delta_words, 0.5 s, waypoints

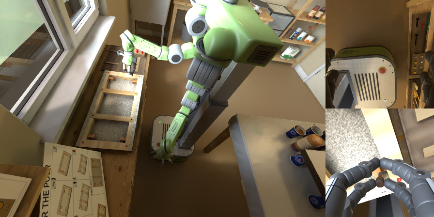R -133 754 824, 0 100 1, 39 -1 92, 0, tips 19 -6 146, 18 7 146, -18 13 147, -18 -13 147. L 143 1064 298, 0 100 0, -99 0 16, 126, tips 18 74 147, 18 -74 147, -18 -74 147, -18 74 147. Base. Camera 1636, 12 82 56, 99 -14 0

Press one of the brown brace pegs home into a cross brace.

R right 41 down 5 near 115 cw 1t500502499i500496499m500493498r500507498 L right 0 tipaway 0 B500500500
